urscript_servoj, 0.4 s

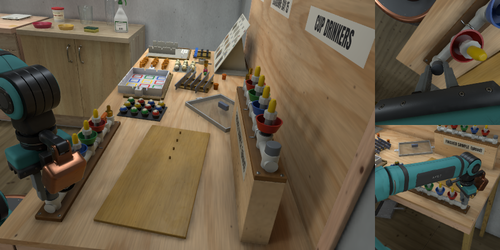R joints 25 -18 120 0 77 10, 433 -176 64, 0 0 -100, 58 81 0, 26. Camera 729 -625 496, -3 88 -48, 100 6 6
servoj([0.4428, -0.3055, 2.0910, 0.0014, 1.3519, 0.1758])
rq_move(195)

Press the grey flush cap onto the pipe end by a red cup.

servoj([0.4437, -0.3001, 2.1196, 0.0014, 1.3180, 0.1749])
rq_move(252)
